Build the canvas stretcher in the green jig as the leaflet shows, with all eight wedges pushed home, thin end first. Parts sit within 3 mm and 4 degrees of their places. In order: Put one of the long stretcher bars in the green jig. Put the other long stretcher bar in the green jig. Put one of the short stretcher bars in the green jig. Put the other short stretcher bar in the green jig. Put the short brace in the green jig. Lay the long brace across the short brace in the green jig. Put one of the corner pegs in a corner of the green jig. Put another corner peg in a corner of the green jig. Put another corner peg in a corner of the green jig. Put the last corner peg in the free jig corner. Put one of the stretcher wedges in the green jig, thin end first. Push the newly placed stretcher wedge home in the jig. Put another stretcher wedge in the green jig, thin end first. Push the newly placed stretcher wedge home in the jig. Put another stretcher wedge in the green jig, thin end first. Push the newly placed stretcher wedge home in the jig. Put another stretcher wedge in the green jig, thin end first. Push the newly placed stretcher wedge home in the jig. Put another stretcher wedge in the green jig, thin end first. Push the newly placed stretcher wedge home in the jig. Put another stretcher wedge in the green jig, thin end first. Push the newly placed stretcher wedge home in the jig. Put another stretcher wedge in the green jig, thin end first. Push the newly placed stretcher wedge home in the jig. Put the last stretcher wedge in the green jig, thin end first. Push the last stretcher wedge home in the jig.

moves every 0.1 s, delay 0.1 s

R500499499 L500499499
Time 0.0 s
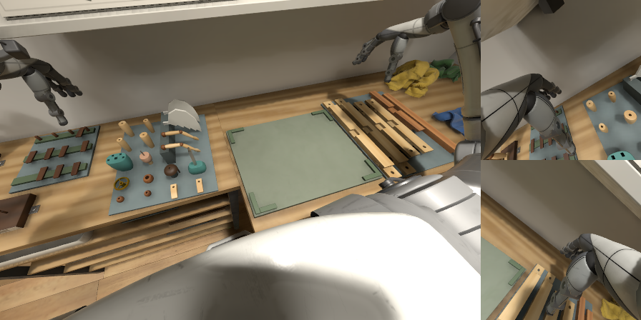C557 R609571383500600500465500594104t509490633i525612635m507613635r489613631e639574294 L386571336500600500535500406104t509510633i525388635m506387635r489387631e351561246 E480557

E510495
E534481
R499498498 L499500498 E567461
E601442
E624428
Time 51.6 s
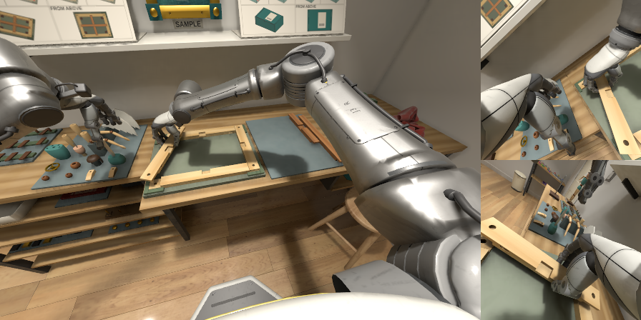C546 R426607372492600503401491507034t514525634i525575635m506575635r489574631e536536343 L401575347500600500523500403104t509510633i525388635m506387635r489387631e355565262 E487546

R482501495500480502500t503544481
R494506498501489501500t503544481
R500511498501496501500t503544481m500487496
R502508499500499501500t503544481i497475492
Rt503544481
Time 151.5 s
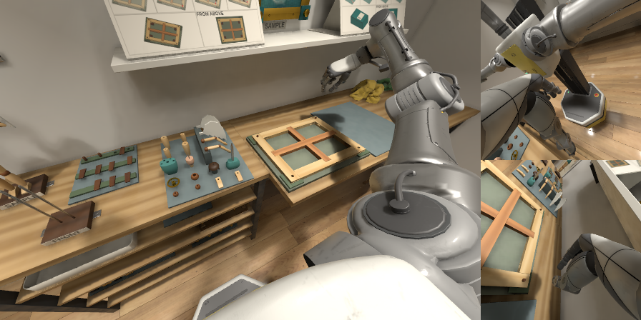C546 R600579434500593537400500499006t516535634i517567636m507547580r489543571e607547337 L391572244499600500405499532104t509510633i525388635m506387635r489387631e353547175 E474546

B500547500
B499554499
B499560499
B500565499
B500568499
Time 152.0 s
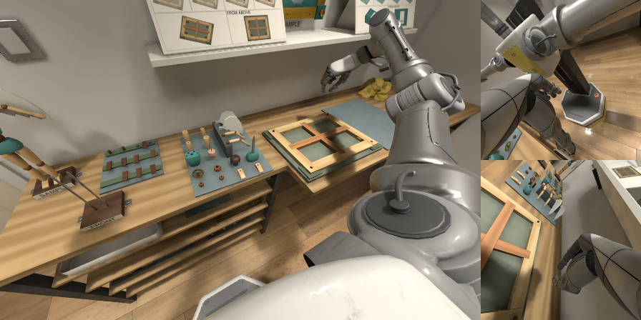C546 R600578434500593537400500499006t516535634i517567636m507547580r489543571e608547337 L391573244500600500405500532104t509510633i525388635m506387635r489387631e353547175 E474546

B500570499
B500572499
B500572499
B499569499
B499564499
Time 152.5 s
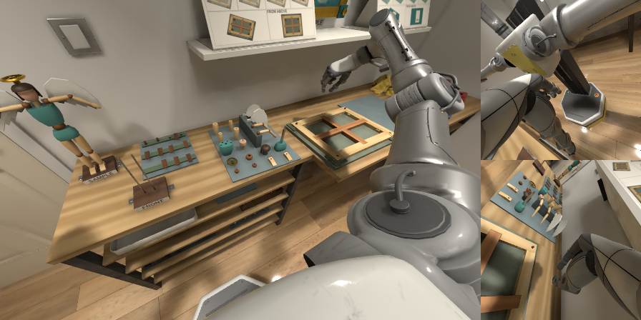C546 R601578435500593537400500499006t516535634i517567636m507547580r489543571e608547338 L392573244500600500405500532104t509510633i525388635m506387635r489387631e354547176 E474546

B500559499
B500554499
B500547499
B500538499
B500528500
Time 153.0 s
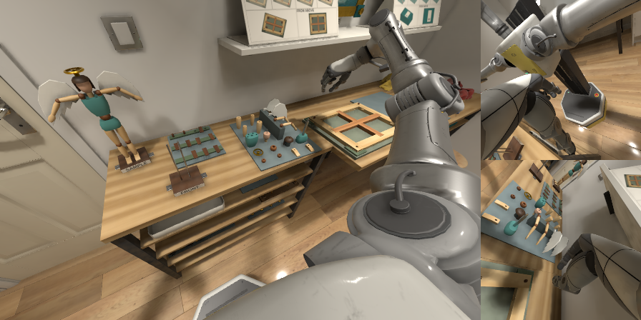C546 R601578435500593537400501499006t516535634i517567636m507547580r489543571e608547338 L392573244500600500405500532104t509510633i525388635m506387635r489387631e354547176 E474546

B500519500
B500509500
hold
hold
hold
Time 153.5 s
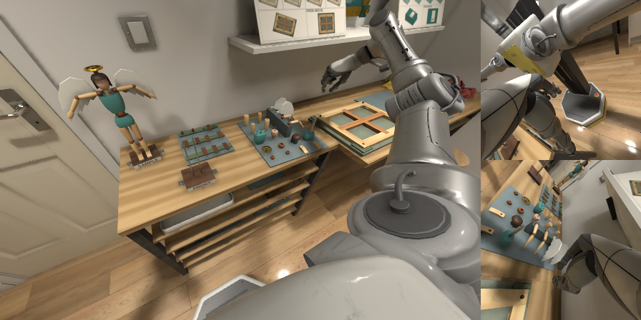C546 R601578435500593537400501499006t516535634i517567636m507547580r489543571e608547338 L392573244500600500405500532104t509510633i525388635m506387635r489387631e354547176 E474546

hold
hold
R490498494
R480499489500499500500
R468499482500497500500
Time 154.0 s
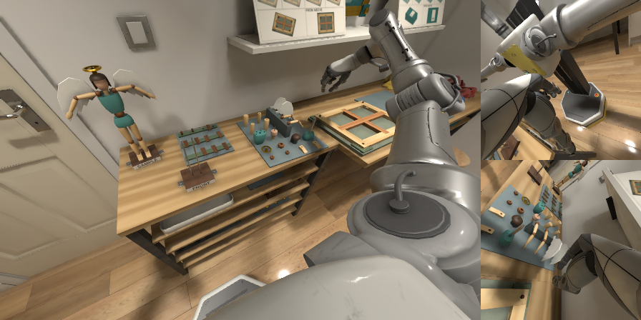C546 R599578434500593537400500499006t516535634i517567636m507547580r489543571e609548337 L392573244500600500405500532104t509510633i525388635m506387635r489387631e354547175 E474546

R458498477500497500500
R449499473500496501500
R443499471500496501500e515499484
R440499470500496501500e510496490
R440499469500496501500e506496494
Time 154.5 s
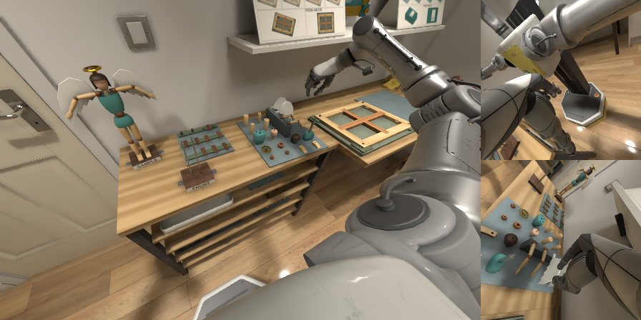C546 R577578423499593537400501494006t516535634i517567636m507547580r489543571e620549327 L392573244500600500405500532104t509510633i525388635m506387635r489387631e354547176 E474546

R440499469500495501500
R440499469500495501500
R440499470500495501500
R440499470499496502500
R440499470499496502500
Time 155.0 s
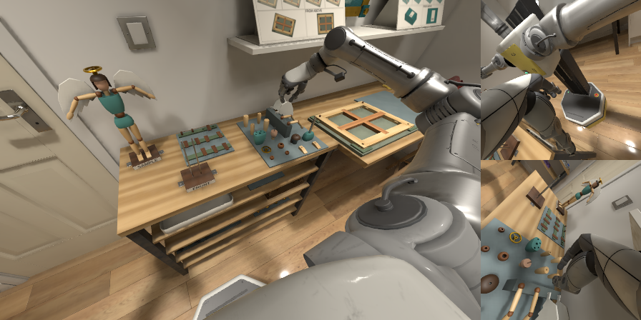C546 R546578408497593537401502487006t516535634i517567636m507547580r489543571e621549326 L392573244500600500405500532104t509510633i525388635m506387635r489387631e354547176 E474546

R440499470500496501500e482510517
R441499470500495501500e479509520
R441499470500495501500
R441499470500496501500
R441499470500496501500
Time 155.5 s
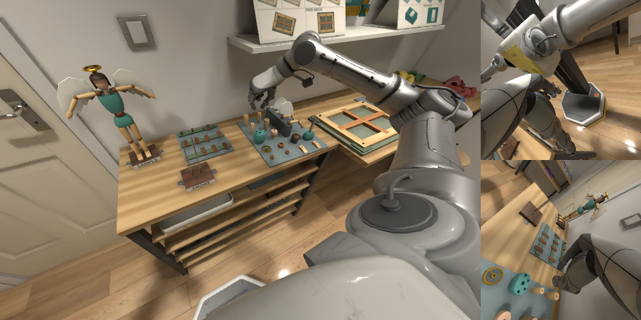C546 R515578393493593536402501479006t516535634i517567636m507547580r489543571e611553335 L392573244500600500405500532104t509510633i525388635m506387635r489387631e354546176 E474546

R442499470500496501500
R442499471500496501500
R442499471500496500500
R442500471500495500500
R443506477500495501500
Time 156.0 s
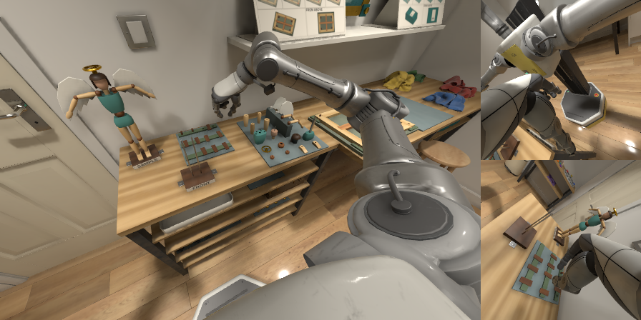C546 R484578377491593535404501473006t516535634i517567636m507547580r489543571e591559348 L392573244500600500405500532104t509510633i525388635m506387635r489387631e354546176 E474546

R446515486500495501500
R458530505500496501500
R472543523501496501500
R481551535501496501500
R483548540501496501500
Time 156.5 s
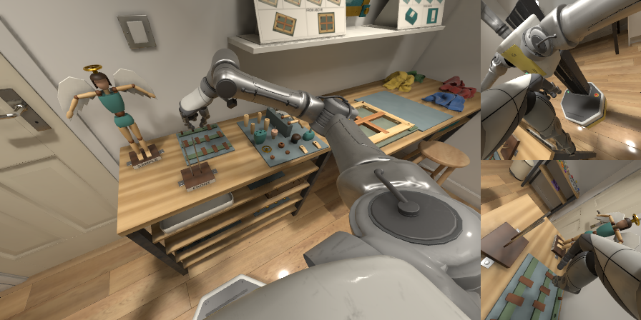C546 R459589375488593534406501465006t516535634i517567636m507547580r489543571e569568355 L392573244500600500405500532104t509510633i525388635m506387635r489387631e354546176 E474546

R480538547500496501500
R478526552501496501500
R477515552501496501500
R479508548501497501500
R483506541501498501500
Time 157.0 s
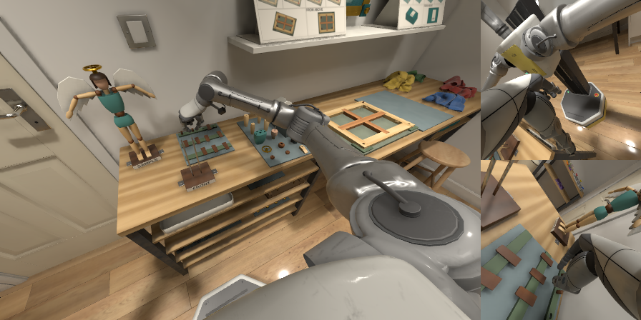C546 R447607399485593533409501458006t516535634i517567636m507547580r489543571e551574355 L392573244500600500405500532104t509510633i525388635m506387635r489387631e354546175 E474546

R488507534502498501500
R494509522
R499511512
R501507505
hold
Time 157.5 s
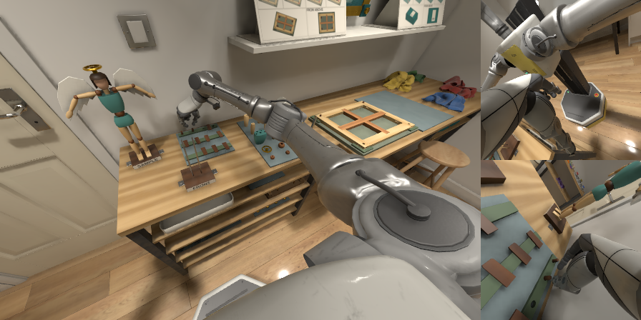C546 R440612413484593533411500455006t516535634i517567636m507547580r489543571e535571355 L392573244500600500405500532104t509510633i525388635m506387635r489387631e355546175 E474546

R502499500500500500500
hold
R502499500
hold
R502502501
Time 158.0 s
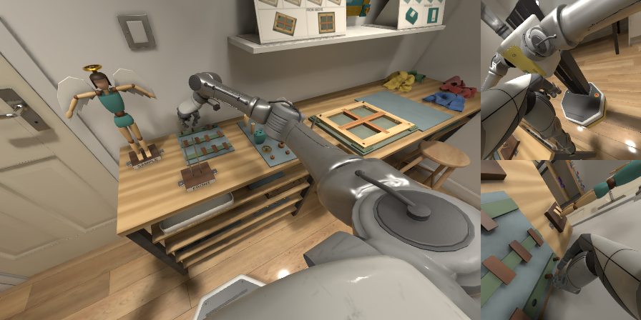C546 R440613414484593533411501455006t516535634i517567636m507547580r489543571e535571354 L392573244500600500405500532104t509510633i525388635m506387635r489387631e354546175 E474546

R502506502
R502510501
R502511500
R501510499
R501507499
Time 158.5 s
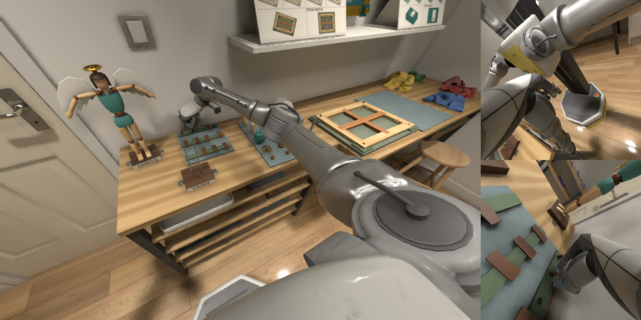C546 R440617414484593533411500455006t516535634i517567636m507547580r489543571e534573354 L392573244500600500405500532104t509510633i525388635m506387635r489387631e354546175 E474546

R501504499
hold
hold
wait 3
R503499500
hold
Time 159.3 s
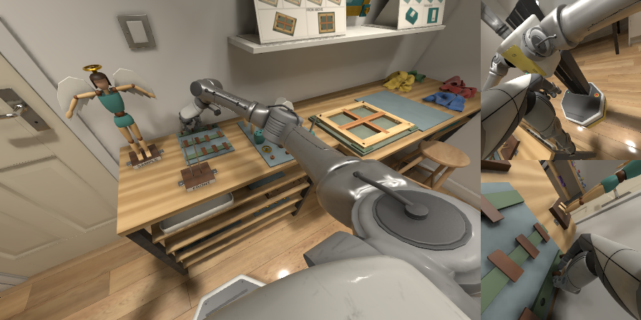C546 R440619414484593533411500455006t516535634i517567636m507547580r489543571e534574354 L392573244500600500405500532104t509510633i525388635m506387635r489387631e354546175 E474546

hold
hold
Rt500502501i500496500
Rt500503501i500495500
Rt501504500i501494500
Rt501505500i501494500
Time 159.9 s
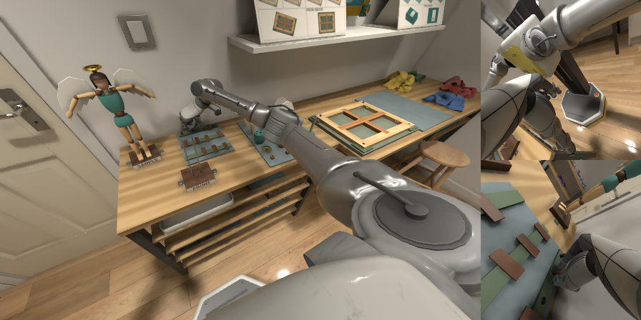C546 R440619415484593533411500455002t516537635i517563636m507547580r489543571e534574354 L392573244500600500405500532104t509510633i525388635m506387635r489387631e354546175 E474546

Rt501505500i501494500
Rt500503499i500496498
R502499499t501507497i501492496m500500498r500500498
Rt501511496i502490496m500500496r500500497
Rt501511497r500500497
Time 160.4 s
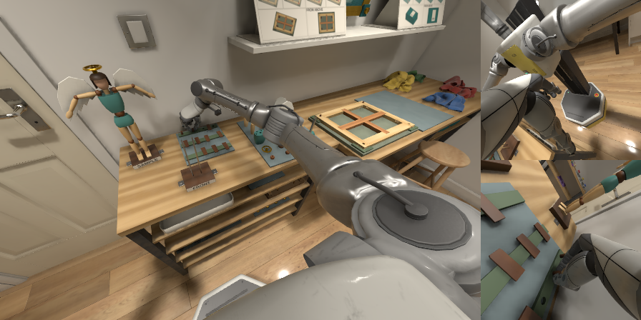C546 R440619415484593533411500455000t517538634i517560635m507547579r489543570e534574354 L392573244500600500405500532104t509510633i525388635m506387635r489387631e354546175 E474546

Rt500508497i501492497m500500497r500500497
Rt500505498i500494498m500500497r500500497
Rt500504499i500496499m500500497r500500497
Rm500500497r500501498
Rt500502499i500498499m500500499r500501500
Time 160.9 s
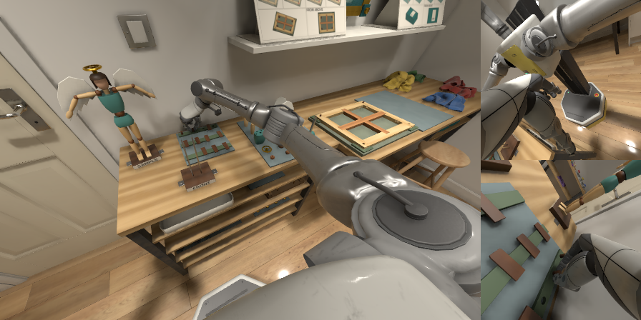C546 R440619415484593533411500455000t517538634i517561636m507547573r489544565e534574354 L392573244500600500405500532104t509510633i525388635m506387635r489387631e354546175 E474546

Rt500500499i500499500m500500502r500500502
Ri500500499
Rt500499500i500500499
Ri500501499
Rt500499500i500502500
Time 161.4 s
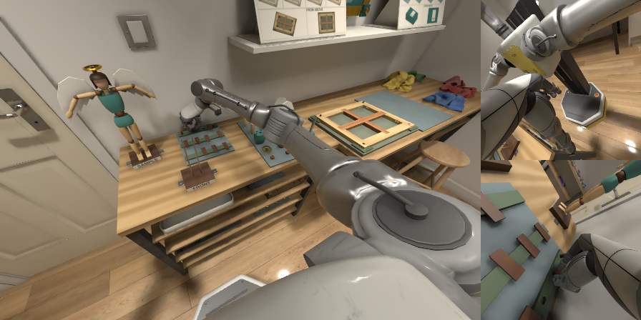C546 R440619415484593533411500455002t516537634i517561635m507547575r489544567e534574354 L392573244500600500405500532104t509510633i525388635m506387635r489387631e354546175 E474546

Rt499497500i499504500
hold
Rt500498500i500504500m500500502r500500502
Rr500500503
Rm500500502r500500503
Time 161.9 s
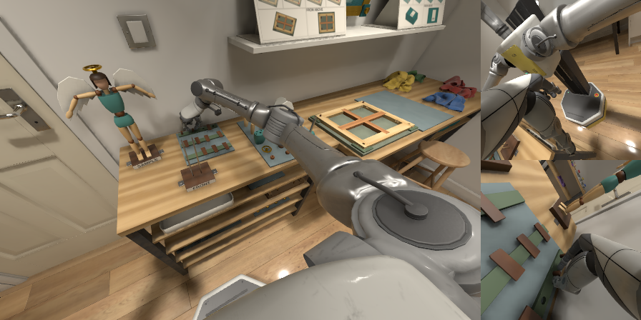C546 R440619415484593533411500455007t516534634i517566635m507547576r489544568e534574354 L392573244500600500405500532104t509510633i525388635m506387635r489387631e354546175 E474546

Rm500500502r500500502
Ri499500501m500500502r500500502
hold
Rm499500502
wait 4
Rt500502501i501495500
Rt501503501i501493500
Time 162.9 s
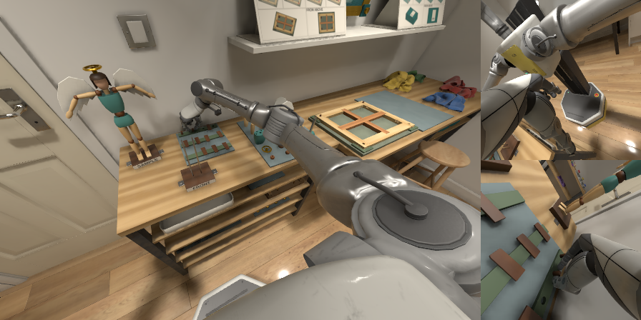C546 R440619415484593533411500455007t516534634i517567636m506547580r489544571e534574354 L392573244500600500405500532104t509510633i525388635m506387635r489387631e354546175 E474546

Rt501504500i501493499
Rt501506500i501493500
Rt500503500i500497500
Rt500504499i500495498m500500499r500500499
Rt501508497i502490496m501500496r500500497
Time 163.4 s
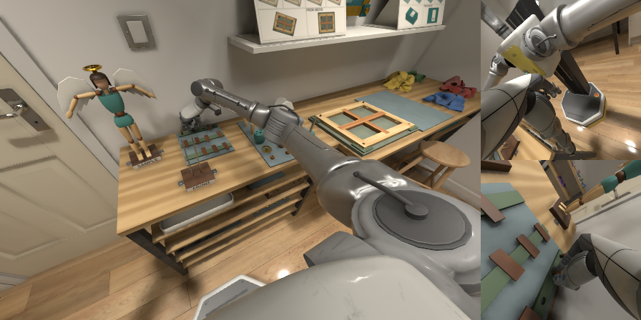C546 R440619415484593533411500455000t516537635i517560637m506547580r489544571e534574354 L392573244500600500405500532104t509510633i525388635m506387635r489387631e354546175 E474546

Rt501510496i502489495
Rt501511496i502489496m500500497r500500497
Rt501511497m500500497r500500497
Rt501511497m500500497r500500497
Rt501510497m500500497r500500497
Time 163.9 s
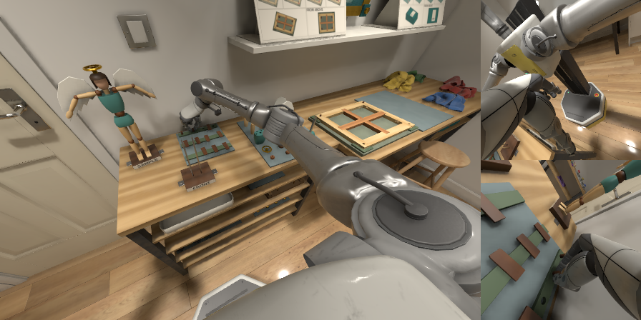C546 R440619415484593533411500455000t517538634i518559636m507548575r489544567e534574354 L392573244500600500405500532104t509510633i525388635m506387635r489387631e354546175 E474546

Rt501510497i502488496m500500497r500501497
R501498499
R501496499t501510497m500500497r500501497
R502493499
R502489499t501510497m500500497r500501498e499492501
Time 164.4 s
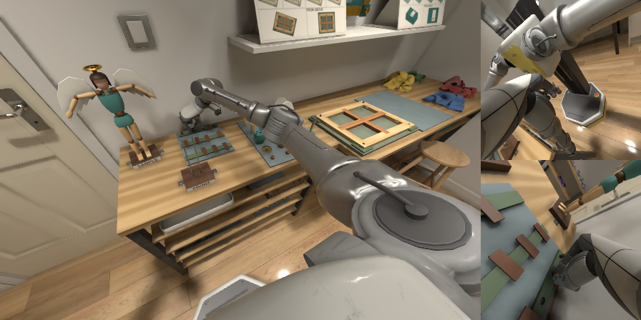C546 R440618414484593533411500455000t517538634i518559636m507548570r489545562e534574354 L392573244500600500405500532104t509510633i525388635m506387635r489387631e354546175 E474546

R502485498e500490502
R503480496
R507480487500499500500
R515481473500498500500
R523486458500497500500
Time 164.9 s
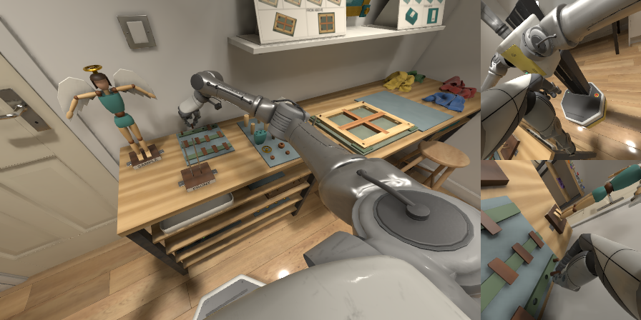C546 R442610411484593533411501454000t517538634i518559636m507548568r489546561e538571355 L392573244500600500405500532104t509510633i525388635m506387635r489387631e355547175 E474546

R528489449499496500500
R529486446499495500500
R527478447499495499500e539494498
R524468453498496499500
R521459460498496499500
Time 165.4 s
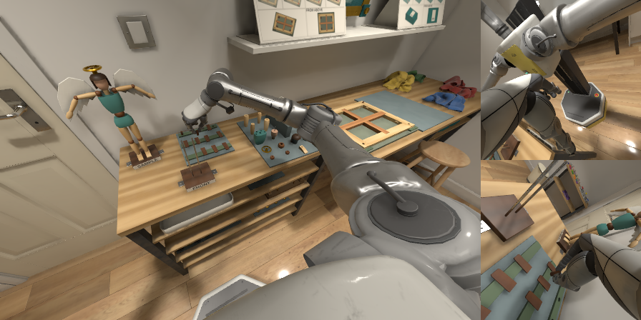C546 R455601385482593533414502448000t517538634i518559636m507548568r489546561e562573354 L392573244500600500405500532104t509510633i525388635m506387635r489387631e354547175 E474546

R518457466498496499500
R515460471499496499500
R513466477499497499500
R511472482499497500500
R507480487499498500500
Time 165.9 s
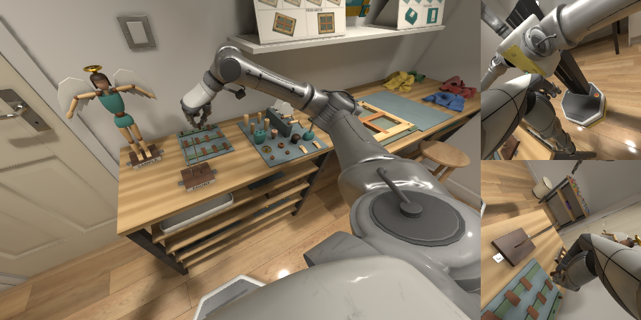C546 R463581370481593531418502443000t517538634i518559636m507548568r489546561e571563355 L392573244500600500405500532104t509510633i525388635m506387635r489387631e354547176 E474546

R504491493
hold
R501499500
hold
B499497497
